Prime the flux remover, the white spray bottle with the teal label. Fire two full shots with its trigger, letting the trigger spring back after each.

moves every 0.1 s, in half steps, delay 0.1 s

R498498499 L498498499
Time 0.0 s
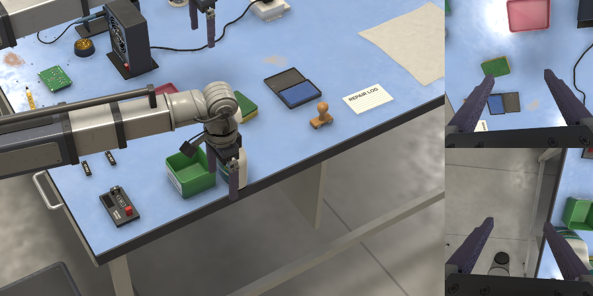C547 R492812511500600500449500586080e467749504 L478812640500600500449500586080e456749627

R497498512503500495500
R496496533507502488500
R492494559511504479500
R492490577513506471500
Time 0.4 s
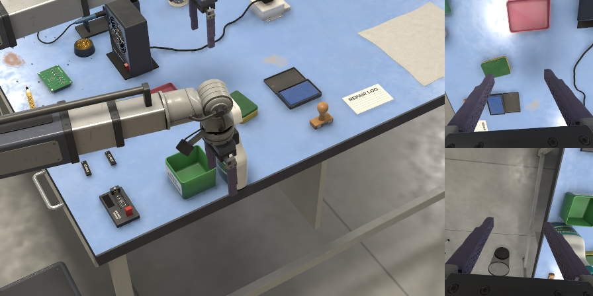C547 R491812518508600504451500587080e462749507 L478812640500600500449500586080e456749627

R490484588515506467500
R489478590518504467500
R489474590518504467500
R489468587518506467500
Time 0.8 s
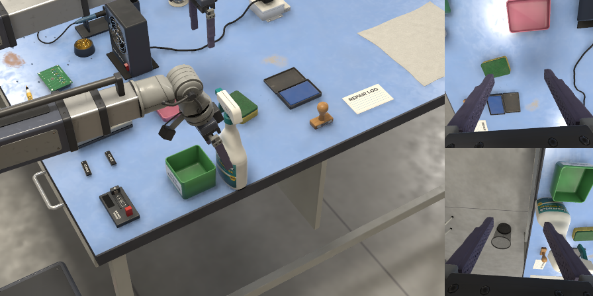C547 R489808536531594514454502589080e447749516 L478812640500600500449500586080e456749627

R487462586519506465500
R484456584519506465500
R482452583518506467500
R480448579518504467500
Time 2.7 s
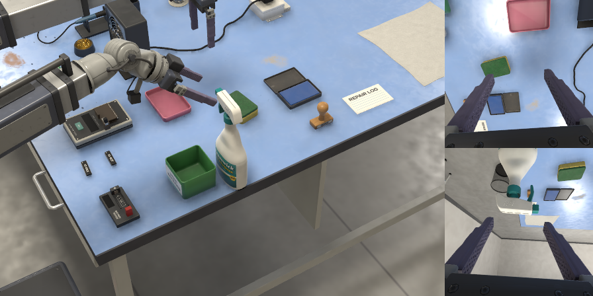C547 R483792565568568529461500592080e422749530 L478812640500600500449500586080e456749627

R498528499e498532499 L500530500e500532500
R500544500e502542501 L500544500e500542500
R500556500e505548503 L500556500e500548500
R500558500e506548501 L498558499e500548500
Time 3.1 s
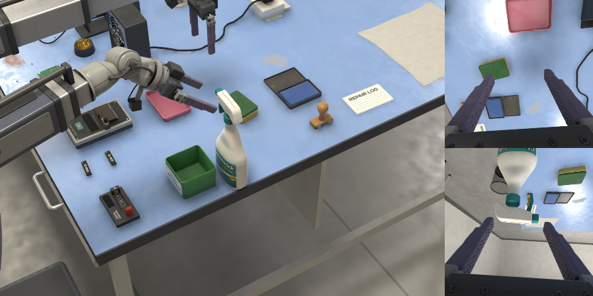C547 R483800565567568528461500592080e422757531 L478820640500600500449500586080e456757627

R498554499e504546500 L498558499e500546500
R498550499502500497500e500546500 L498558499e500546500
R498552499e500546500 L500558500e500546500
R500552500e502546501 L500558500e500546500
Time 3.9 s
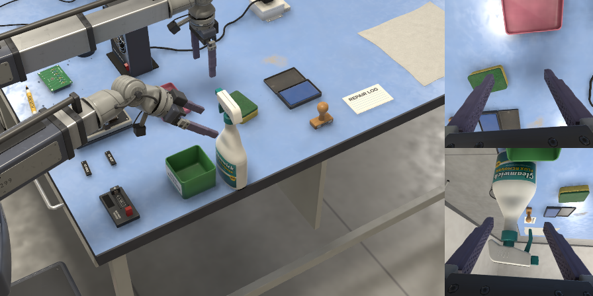C547 R483820566568568529461500592080e422777530 L478840640500600500449500586080e456777627

L500502500
hold
hold
hold
R516498505
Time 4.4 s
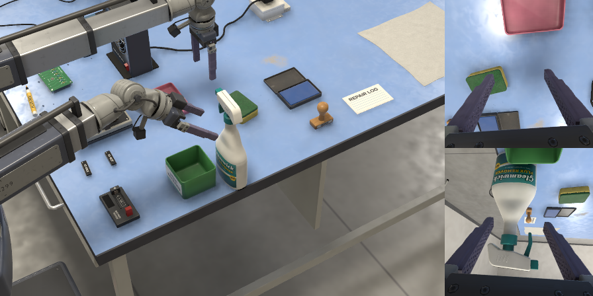C547 R483820565568568529461500592080e422777530 L478840640500600500449500586080e456777628

R532498513
R544498520501502498500
R546498521
R542498516
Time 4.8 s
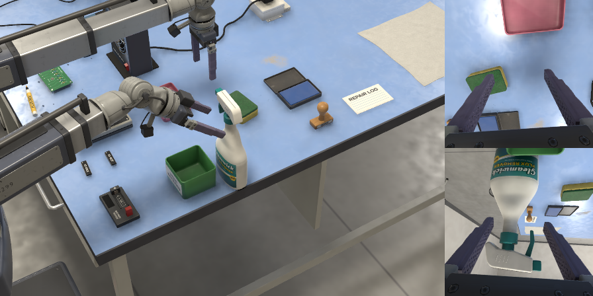C547 R490820568568567528462500592080e429778534 L478840640500600500449500586080e456778628

R535498512500500500500
R524498507
R514496504
R507496500
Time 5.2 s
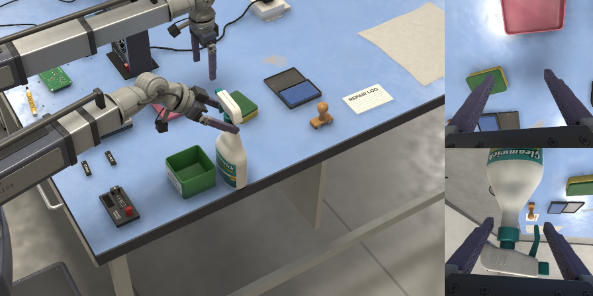C547 R496820571568567528462500592080e434778537 L478840640500600500449500586080e456778628

hold
hold
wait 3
R497498501
hold
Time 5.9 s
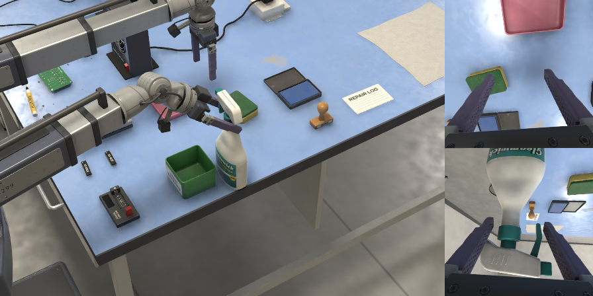C547 R497820571568567528462500592080e435778537 L478840640500600500449500586080e456778628

hold
hold
R500498500500500500464
hold
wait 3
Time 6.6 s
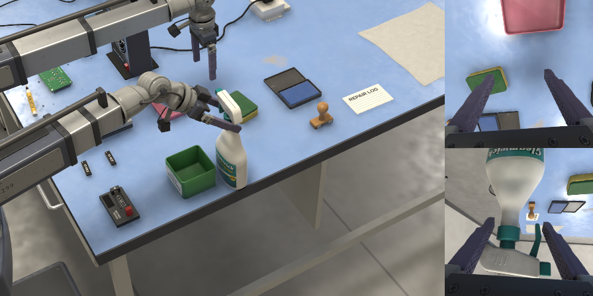C547 R497820571568567528462500592067e435778537 L478840640500600500449500586080e456778628

hold
hold
hold
hold
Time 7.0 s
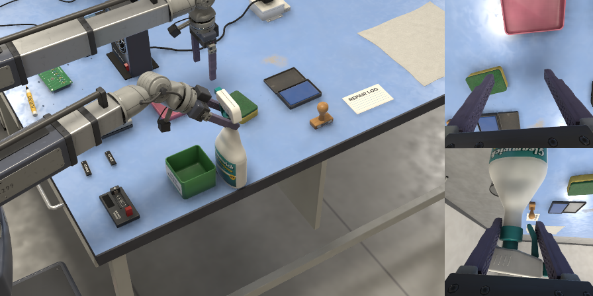C547 R497820571569567528462501592052e435778537 L478840640500600500449500586080e456778628

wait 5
R497496501
hold
hold
hold
R498496499503500499520
hold
hold
hold
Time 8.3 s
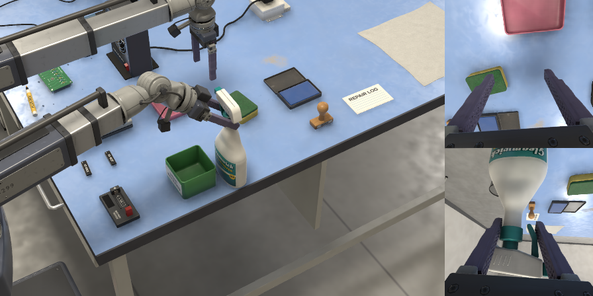C547 R497820571569567528462500592064e435778537 L478840640500600500449500586080e456778628

R498498499500500500500
R498498499
R498498499500500500471
hold
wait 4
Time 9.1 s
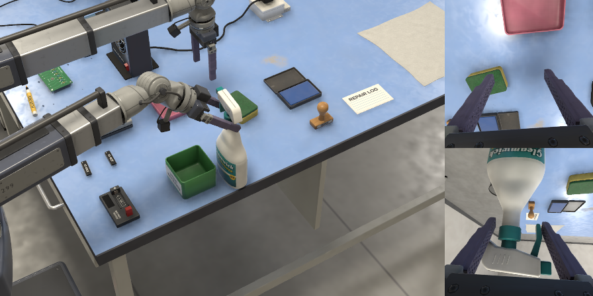C547 R497820571569567528462500592072e435778537 L478840640500600500449500586080e456778628

hold
hold
hold
hold
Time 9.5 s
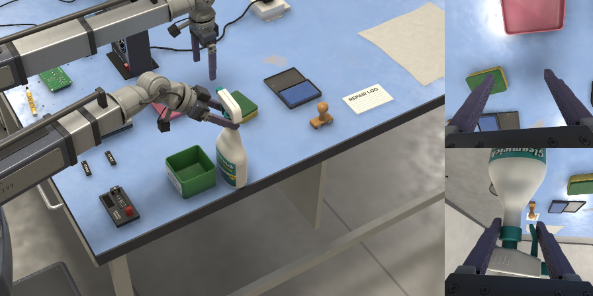C547 R497820571569567528462501592052e435778537 L478840640500600500449500586080e456778628

hold
hold
R498498499502500501528
hold
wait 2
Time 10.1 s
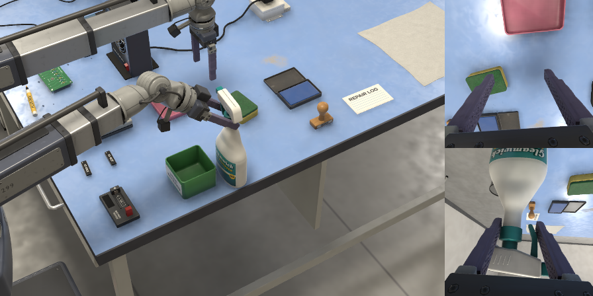C547 R497820571569567528462500592067e435778537 L478840640500600500449500586080e456778628

hold
hold
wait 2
R494498506
R486496508
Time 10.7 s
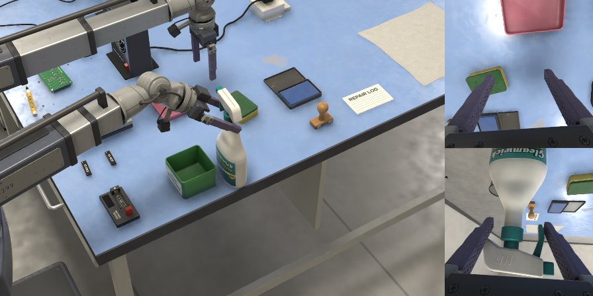C547 R497820571568567528462500592080e435778537 L478840640500600500449500586080e456778628

R466496498
R444498480
R424498467
R416498465
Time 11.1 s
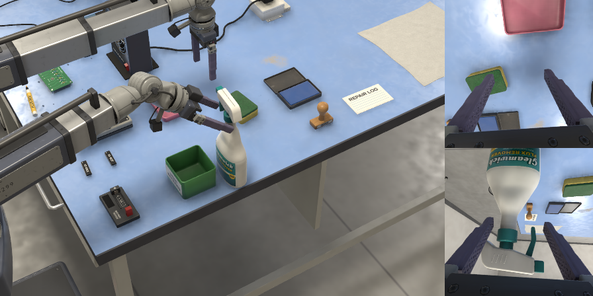C547 R490820571569567528462500592080e429778536 L478840640500600500449500586080e456778628

R426498468
R445498475
R470498488
hold
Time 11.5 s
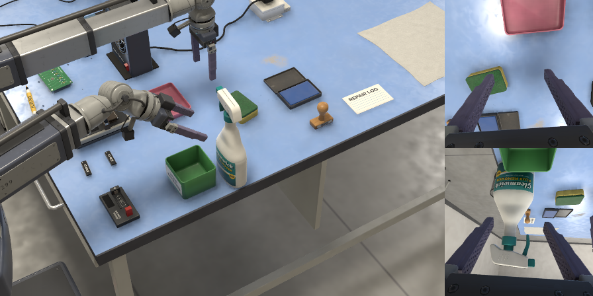C547 R476820564569567528462500592080e415778529 L478840640500600500449500586080e456778628

hold
hold
hold
hold
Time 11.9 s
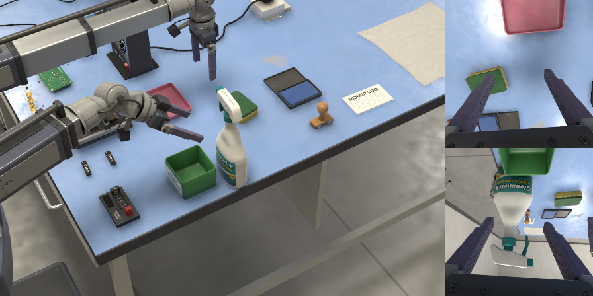C547 R474820564569567528462500592080e414778528 L478840640500600500449500586080e456778628

hold
hold
hold
hold
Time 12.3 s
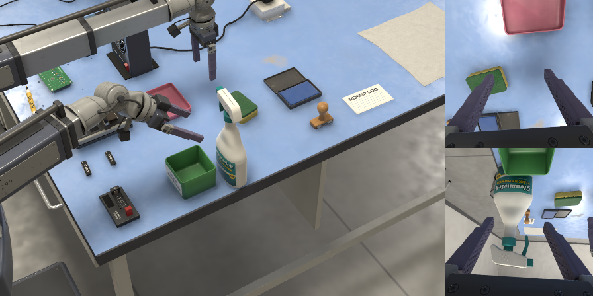C547 R474820564569567528462500592080e414778528 L478840640500600500449500586080e456778628

hold
hold
hold
hold
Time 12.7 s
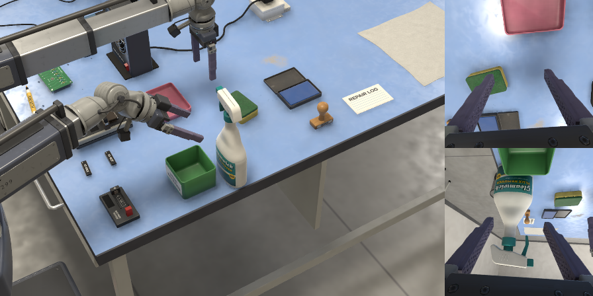C547 R474820564569567528462500592080e414778528 L478840640500600500449500586080e456778628

done
